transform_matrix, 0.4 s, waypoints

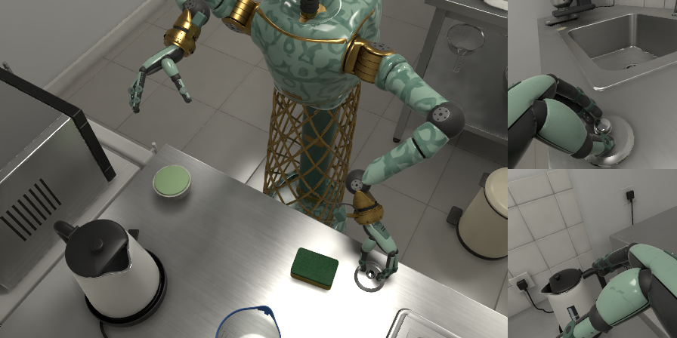R 481 -92 351, 65 60 -47, 69 -72 3, 81, tips 13 -10 103, 18 89 104, 3 90 105. L 443 382 27, 57 4 -82, 0 -100 -5, 24, tips 13 -21 105, 18 -57 106, 4 -58 105. Camera 878 400 988, -46 -33 -82, -53 85 -5
right matrix: 0.319 0.692 0.647 0.481 0.349 -0.721 0.599 -0.092 0.881 0.035 -0.472 0.351; gripper: 0.081; thumb: 0.013 -0.010 0.103; index: 0.018 0.089 0.104; middle: 0.003 0.090 0.105
left matrix: 0.820 0.005 0.573 0.443 -0.025 -0.999 0.045 0.382 0.572 -0.051 -0.818 0.027; gripper: 0.024; thumb: 0.013 -0.021 0.105; index: 0.018 -0.057 0.106; middle: 0.004 -0.058 0.105

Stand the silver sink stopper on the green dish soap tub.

right matrix: 0.318 0.693 0.647 0.480 0.348 -0.720 0.600 -0.093 0.882 0.035 -0.471 0.351
left matrix: 0.818 0.004 0.575 0.444 -0.031 -0.998 0.051 0.383 0.574 -0.059 -0.816 0.025; gripper: 0.012; thumb: 0.013 -0.026 0.105; index: 0.018 -0.051 0.106; middle: 0.004 -0.050 0.105
